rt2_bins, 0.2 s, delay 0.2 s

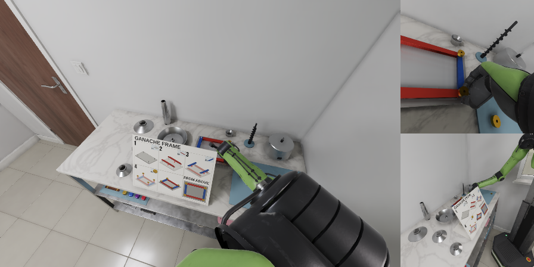R 411 -489 38, 0 11 -99, 16 -98 -10, 15, tips 14 30 124, 23 64 126, 5 54 123, -10 42 56. Base. Head -38 48. Camera 109 -50 837, 53 -41 -74, -62 -79 0

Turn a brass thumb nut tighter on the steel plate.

0 128 128 128 128 128 135 255 128 128 128 128 129 128 128 128 128 127 129 128 128 128 128 128 128
